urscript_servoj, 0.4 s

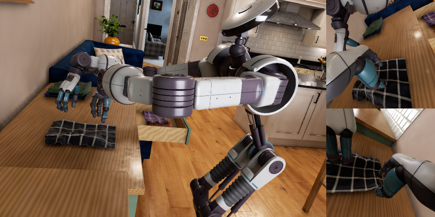R joints 88 34 -49 72 82 -73 -39, 881 -173 935, 2 1 -100, 43 90 1, 52, tips 21 22 153, 30 94 155, 6 94 155. L joints 117 30 -101 100 83 -43 9, 717 -81 933, 0 1 -100, -45 89 1, 52, tips 21 -22 153, 30 -94 155, 6 -94 155. Torso joints 442. Base. Camera 659 1044 1436, -20 -91 -35, -98 16 15
servoj([1.5431, 0.5869, -0.8578, 1.2645, 1.4351, -1.2793, -0.6730]) # right
rq_move(144) # right
set_thumb([0.021, 0.022, 0.153]) # right
set_index([0.030, 0.094, 0.155]) # right
set_middle([0.006, 0.094, 0.155]) # right
servoj([2.0472, 0.5320, -1.7641, 1.7458, 1.4482, -0.7541, 0.1575]) # left
rq_move(144) # left
set_thumb([0.021, -0.022, 0.153]) # left
set_index([0.030, -0.094, 0.155]) # left
set_middle([0.006, -0.094, 0.155]) # left
set_torso([0.442])
set_base([0.000, 0.000, 0.0000])

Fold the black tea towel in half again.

servoj([1.5786, 0.4921, -0.8703, 1.0768, 1.5202, -1.3792, -1.0027]) # right
rq_move(143) # right
set_middle([0.006, 0.095, 0.155]) # right
servoj([1.9724, 0.4270, -1.7173, 1.6336, 1.6423, -0.7717, -0.2317]) # left
set_thumb([0.022, -0.022, 0.154]) # left
set_base([0.000, 0.000, -0.0004])
